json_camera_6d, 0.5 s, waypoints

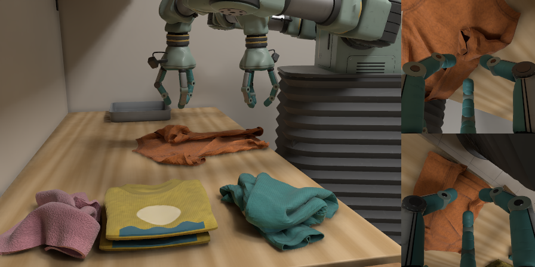R 161 -92 1063, 5 97 25, 27 23 -93, 35, tips 0 -26 147, 22 13 147, -22 12 147. L -62 -90 1025, -2 94 34, -98 -7 16, 39, tips 0 27 146, 24 -14 146, -24 -13 147. Base. Camera 289, 0 -97 -24
{"right": {"position": [0.161, -0.092, 1.063], "rotation": [0.961, -0.120, 0.251, 0.273, 0.230, -0.934], "gripper": 0.035, "thumb": [0.000, -0.026, 0.147], "index": [0.022, 0.013, 0.147], "middle": [-0.022, 0.012, 0.147]}, "left": {"position": [-0.062, -0.090, 1.025], "rotation": [-0.178, 0.330, -0.927, -0.984, -0.074, 0.163], "gripper": 0.039, "thumb": [0.000, 0.027, 0.146], "index": [0.024, -0.014, 0.146], "middle": [-0.024, -0.013, 0.147]}, "base": [0.000, 0.000, 0.000]}

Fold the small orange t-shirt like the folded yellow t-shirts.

{"right": {"position": [0.161, -0.092, 1.063], "rotation": [0.961, -0.120, 0.251, 0.273, 0.230, -0.934], "gripper": 0.035, "thumb": [0.000, -0.026, 0.147], "index": [0.022, 0.013, 0.147], "middle": [-0.022, 0.013, 0.147]}, "left": {"position": [-0.043, -0.048, 1.068], "rotation": [0.360, 0.276, -0.891, -0.933, 0.101, -0.346], "gripper": 0.039, "thumb": [0.000, 0.027, 0.146], "index": [0.024, -0.014, 0.146], "middle": [-0.024, -0.013, 0.147]}, "base": [0.000, 0.000, 0.000]}
